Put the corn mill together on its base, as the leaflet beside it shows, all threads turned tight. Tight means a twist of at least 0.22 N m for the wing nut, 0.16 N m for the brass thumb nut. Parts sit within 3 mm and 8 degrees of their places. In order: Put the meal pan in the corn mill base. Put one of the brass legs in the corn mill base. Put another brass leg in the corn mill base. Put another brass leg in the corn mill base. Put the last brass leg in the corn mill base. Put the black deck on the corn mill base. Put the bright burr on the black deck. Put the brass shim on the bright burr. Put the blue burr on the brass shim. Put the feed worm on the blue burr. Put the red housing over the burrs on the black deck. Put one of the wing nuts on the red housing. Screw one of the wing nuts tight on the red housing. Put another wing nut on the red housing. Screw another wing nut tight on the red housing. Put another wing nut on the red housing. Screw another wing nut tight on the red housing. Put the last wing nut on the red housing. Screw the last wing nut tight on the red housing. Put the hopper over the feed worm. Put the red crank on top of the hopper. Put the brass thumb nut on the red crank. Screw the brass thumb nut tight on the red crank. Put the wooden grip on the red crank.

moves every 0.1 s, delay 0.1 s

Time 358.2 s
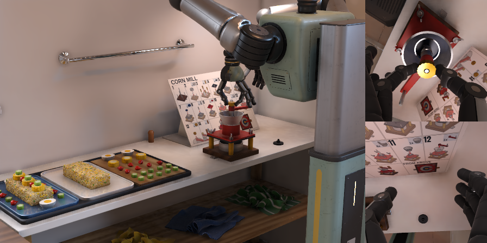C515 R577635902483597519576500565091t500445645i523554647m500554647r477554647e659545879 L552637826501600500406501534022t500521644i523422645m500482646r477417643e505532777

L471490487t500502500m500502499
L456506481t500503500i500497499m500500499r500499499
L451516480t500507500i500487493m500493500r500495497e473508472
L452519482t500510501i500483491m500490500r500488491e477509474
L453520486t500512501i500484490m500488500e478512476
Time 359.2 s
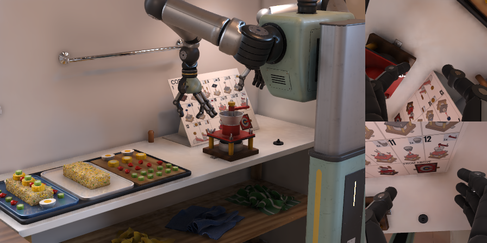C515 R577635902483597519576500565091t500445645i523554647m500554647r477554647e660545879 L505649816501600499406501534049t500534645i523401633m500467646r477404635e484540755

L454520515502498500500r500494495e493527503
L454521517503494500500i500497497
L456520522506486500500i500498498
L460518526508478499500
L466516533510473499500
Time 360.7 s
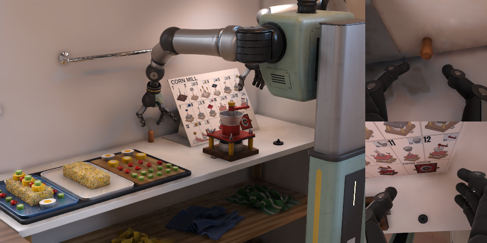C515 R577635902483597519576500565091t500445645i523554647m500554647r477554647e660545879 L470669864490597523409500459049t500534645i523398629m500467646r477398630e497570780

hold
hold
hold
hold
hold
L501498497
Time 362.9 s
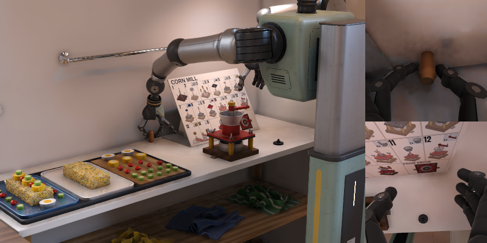C515 R577635902483597519576500565091t500445645i523554647m500554647r477554647e660545879 L470683865489597524409500459025t500522645i523398629m500479646r477398630e503581783

Lt500496500m500504500
Lt500501500m500501500
Lt500497499i500501501m500505498
Lt500494498i500505504m500510497r500504503
Lt500492497i500506505m500511496r500507506
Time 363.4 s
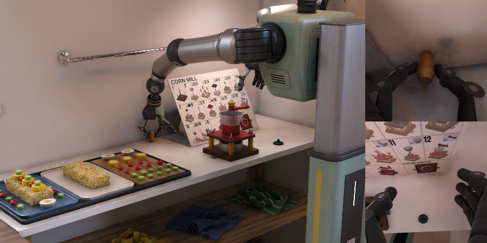C515 R577635902483597519576500565091t500445645i523554647m500554647r477554647e660545879 L470682865489597524409500459020t500520645i523398629m500482646r477398630e503581783

Lt500492498i500506505m500510497
Li500506505r500506505
Lt500503502i500494495m500494503r500495495
Lt500502502i500493494m500496504
Lt500499502m500498503r500493494
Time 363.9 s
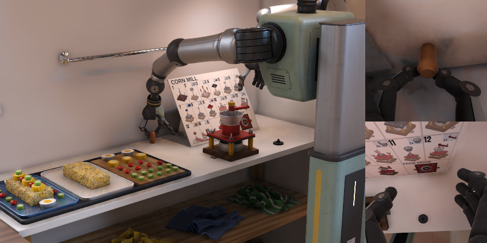C515 R577635902483597519576500565091t500445645i523554647m500554647r477554647e660545879 L470682865489597524409500459001t500512643i523404635m500493643r477404635e503581783

Lm500502501
Lt500496500m500505500
Lt500495500m500505500
Lt500495500m500505500
Lt500503500m500496500
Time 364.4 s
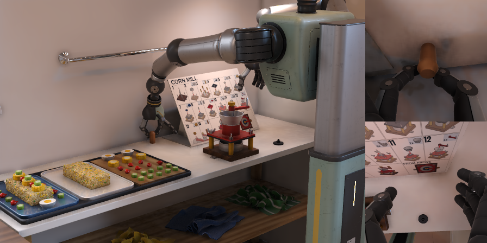C515 R577635902483597519576500565091t500445645i523554647m500554647r477554647e660545879 L470682865489597524409500459000t500510645i523398629m500493647r477398630e503581783

Lt500508500m500492500
Lt500511500m500489500
Lt500512500m500488500
Lt500512500m500488500
Lt500513500m500488500
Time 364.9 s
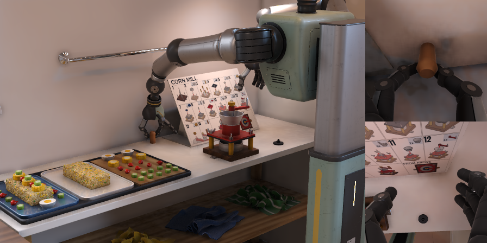C515 R577635902483597519576500565091t500445645i523554647m500554647r477554647e660545879 L470682865489597524409500459017t500518645i523398629m500483647r477398630e503581783

Lt500513500m500488500
Lt500510500m500491500
hold
hold
hold
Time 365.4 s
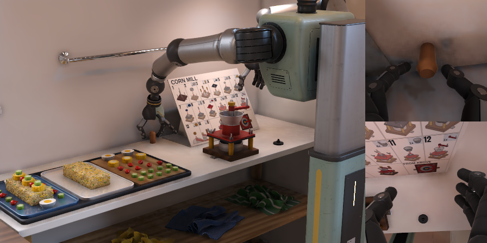C515 R577635902483597519576500565091t500445645i523554647m500554647r477554647e660545879 L470682865489597524409500459048t500533645i523398629m500468647r477398630e503581783

hold
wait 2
L501489498
L501479498
L500474497
L501475497
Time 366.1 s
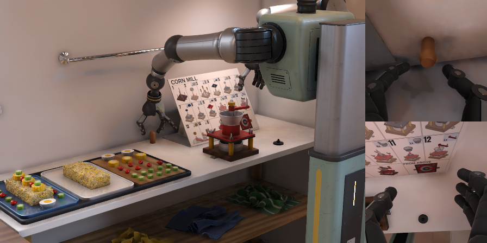C515 R577635902483597519576500565091t500445645i523554647m500554647r477554647e660545879 L470677865489596524409500459050t500535645i523398629m500467647r477398630e501578782

L501478498
L501485497
L500491498
hold
hold
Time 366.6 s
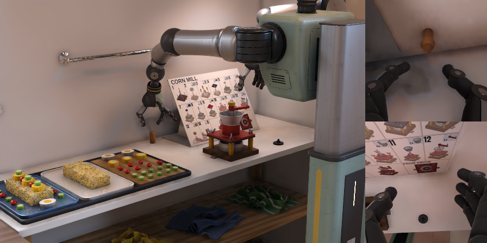C515 R577635902483597519576500565091t500445645i523554647m500554647r477554647e660545879 L470669865489597524409500459050t500535645i523398629m500467647r477398629e498571780

hold
L504508491t500496500m500504500
L506518485t500495500m500505500
L504524487t500495500m500506500
L501524494t500495500m500506500
L501521497t500494500m500506500
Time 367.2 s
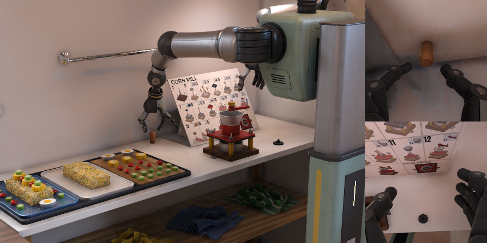C515 R577635902483597519576500565091t500445645i523554647m500554647r477554647e660545879 L472675861489597524409500459042t500531645i523398629m500472647r477398629e495574777

L501515499t500494500m500506500
L501507498t500494500m500506500
L500501498t500494500m500506500
Lt500494500m500506500
Lt500494500m500506500
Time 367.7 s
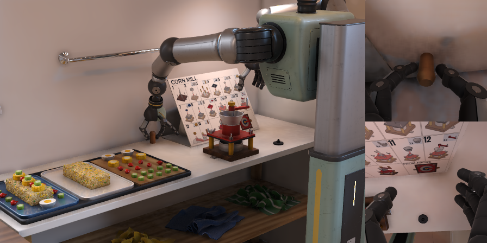C515 R577635902483597519576500565091t500445645i523554647m500554647r477554647e660545879 L472683861489597524409500459025t500523645i523398629m500480647r477398629e497579778

Lt500494500m500506500
Lt500497499i500501501m500505498
Lt500494497i500504504m500512495r500502502
Lt500490495i500506505m500517492r500506505
Li500506505r500508507
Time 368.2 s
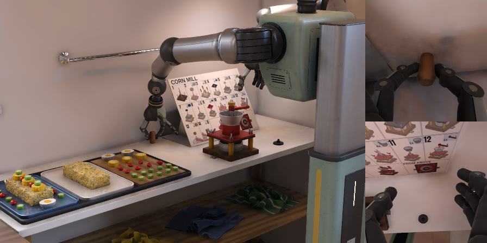C515 R577635902483597519576500565091t500445645i523554647m500554647r477554647e660545879 L472683861489597524409500459018t500520645i523399631m500484647r477399630e497579778

Lt500489496i500506505m500517493r500507506
L501496497i500506505r500506505
L500485493i500507505r500506504
L498475485
L495474469500502500500r500503502e474475471
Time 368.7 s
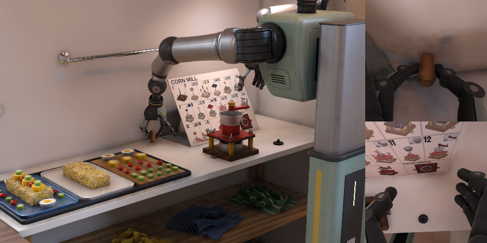C515 R577635902483597519576500565091t500445645i523554647m500554647r477554647e660545879 L472680860489597524409500459017t500519644i523408638m500485646r477408638e495577776

L493479454499504500500i500504502r500505503e470476459
L492484447499505500500i500505503
L492486446500505499500
L492487448499505499500i500505502r500503501
L492488448499506500500
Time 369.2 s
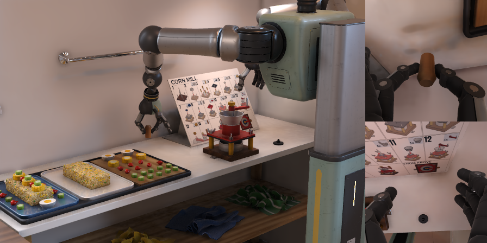C515 R577635902483597519576500565091t500445645i523554647m500554647r477554647e660545879 L468670837491597524406500465017t500519644i523415642m500485646r477415642e479566753

L492488447499506500500i500503501r500503501
L493488447499506499500i500504502r500504502e491488452
L495485448499506499500r500505502
L499483449499506500500
L507479452499505500500
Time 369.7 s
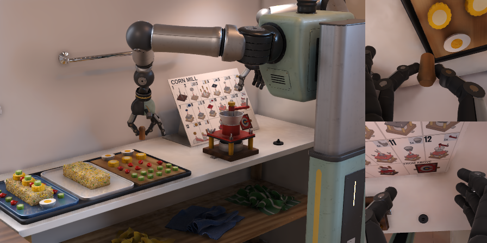C515 R577635902483597519576500565091t500445645i523554647m500554647r477554647e660545879 L465663809494597524403500476017t500519644i523421645m500485646r477420644e473559724

L517474460499505500500
L529470476500505500500
L538469492500505500500
L542471507499504500500e501483513
L544473518499503500500
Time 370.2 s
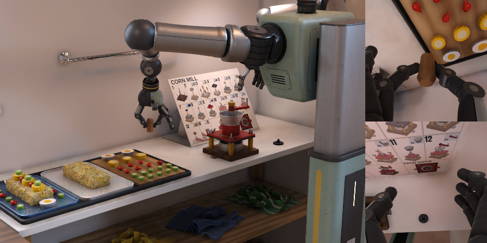C515 R577634902483597519576500565091t500445645i523554647m500554647r477554647e660545879 L476649792496597524401500485017t500519644i523422645m500485646r477422645e474555704

L544475524500503500500
L543477525500503499500
L543477525500503499500
L542477525501502500500e506480540
L542478524501502500500e509479540
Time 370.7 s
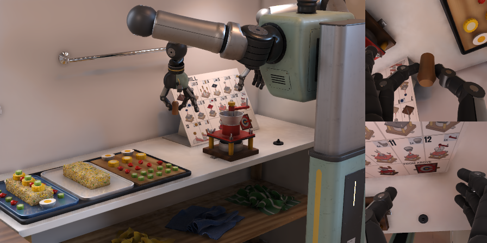C515 R577635902483597519576500565091t500445645i523554647m500554647r477554647e659545879 L499635804498597524400500491017t500519644i523422645m500485646r477422645e475546721

L542478525e512481541
L542479525500501500500e514483541
L543480525501501500500e517484542
L545485525e519486543
L546491524500501499500e522490544
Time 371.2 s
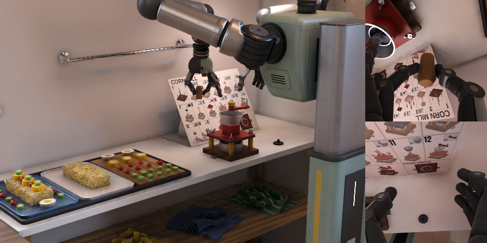C515 R577635902483597519576500565091t500445645i523554647m500554647r477554647e659545879 L522624819498597526400499493017t500519644i523422645m500485646r477422645e482535743

L548498523e525494545
L548503522
L548505521
L546505520
L543504519
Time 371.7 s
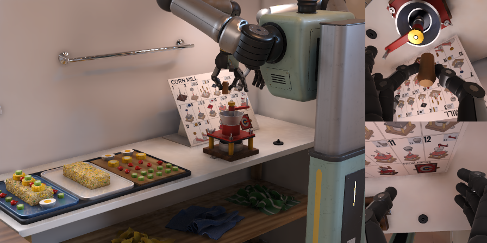C515 R577635902483597519576500565091t500445645i523554647m500554647r477554647e659545879 L548623833498597525400500494017t500519644i523422645m500485646r477422645e497532768

L538503516e530500529
L528502511
L517501507
L508500503
L503500500
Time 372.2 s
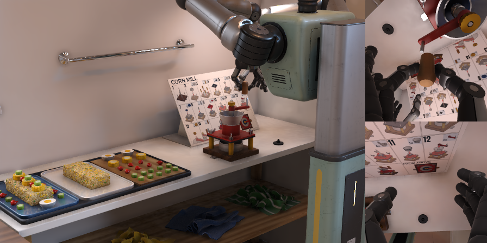C515 R577635902483597519576500565091t500445645i523554647m500554647r477554647e659545879 L567625842498597526400500494017t500519644i523422645m500485646r477422645e511532783

hold
hold
hold
L503504497500500502500
L506507497499500503500
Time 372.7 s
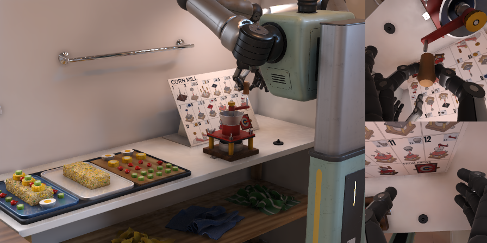C515 R577635902483597519576500565091t500445645i523554647m500554647r477554647e659545879 L568625842498597526400500494017t500519644i523422645m500485646r477422645e511532783

L505506497
L502503498
L500502498
L499502498
L499502498
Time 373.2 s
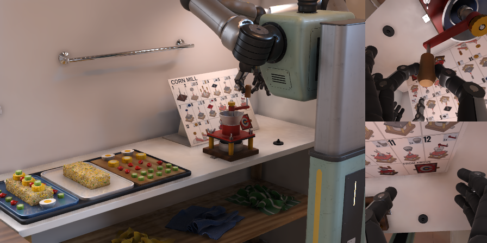C515 R577635902483597519576500565091t500445645i523554647m500554647r477554647e659545879 L569628841496597525400497494017t500519644i523422645m500485646r477422645e514533786

L500502499
L500504499
L500505498
hold
hold
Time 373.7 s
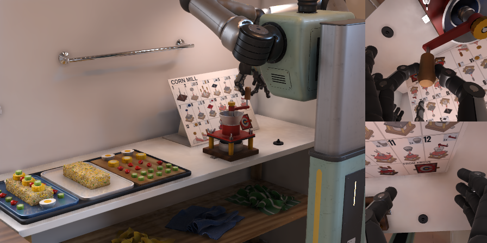C515 R577635902483597519576500565091t500445645i523554647m500554647r477554647e659545879 L569631841496597525400497494017t500519644i523422645m500485646r477422645e514535786

hold
L500507497500502500500
L501515496500503500500
L500515497500502500500
L500510498
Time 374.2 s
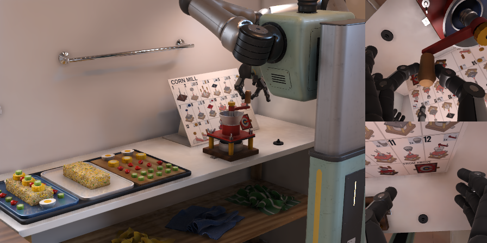C515 R577635902483597519576500565091t500445645i523554647m500554647r477554647e659545879 L569635840497597525400497497017t500519644i523422645m500485646r477422645e514537787

L500505498
hold
hold
hold
hold
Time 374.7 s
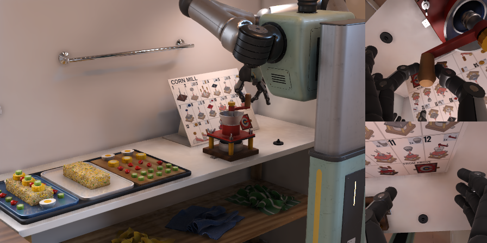C515 R577635902483597519576500565091t500445645i523554647m500554647r477554647e659545879 L569637840497597525400497497017t500519644i523422645m500485646r477422645e514539788

hold
L499499499
hold
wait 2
Lt500495499m500509497
Lt500500501m500501500
